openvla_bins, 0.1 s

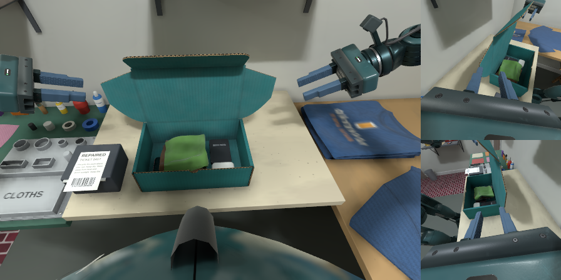R 224 -122 479, -88 31 37, -4 -82 57, 37. L -288 -110 444, 78 -4 62, 41 78 -47, 36. Base. Head -3 48. Camera 500, 0 -67 -74

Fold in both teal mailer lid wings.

122 121 131 124 126 137 86 128 123 133 123 139 131 83 128 128 128 128 128
